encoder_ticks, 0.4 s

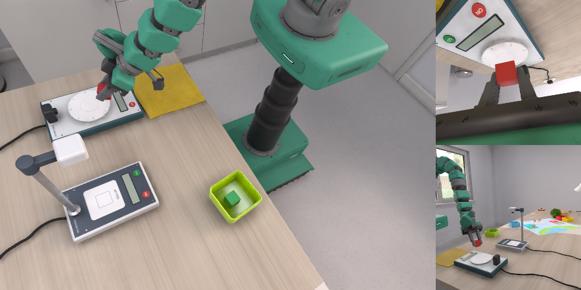R joints 2 14 -12 29 37 -6 5, 660 -43 109, 60 -27 -76, 40 92 -1, 29. Torso joints 329. Camera 691 509 685, -33 -41 -85, -87 48 11
2065,2213,1917,2381,2465,1982,2102,29,329

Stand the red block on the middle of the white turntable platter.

2110,2225,1920,2364,2441,1986,2083,19,329
